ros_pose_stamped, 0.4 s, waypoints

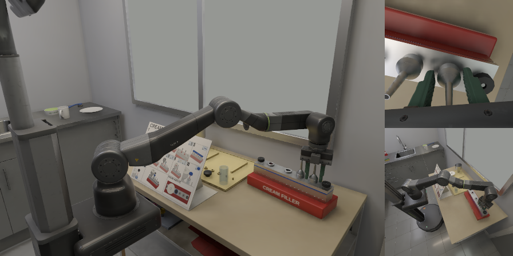R 696 -443 130, 1 0 -100, 28 -96 0, 40. Base. Camera -298 -807 665, 65 70 -32, 73 -69 -2
pose: {position: {x: 0.6955, y: -0.4432, z: 0.1300}, orientation: {x: 0.990, y: 0.139, z: 0.003, w: 0.001}}
gripper: {position: 0.0398}
base: {forward: 0.0000, left: 0.0000, turn_left: 0.000}

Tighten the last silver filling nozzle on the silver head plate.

pose: {position: {x: 0.6955, y: -0.4427, z: 0.1303}, orientation: {x: 0.816, y: 0.578, z: 0.001, w: 0.003}}
base: {forward: 0.0001, left: 0.0006, turn_left: 0.000}
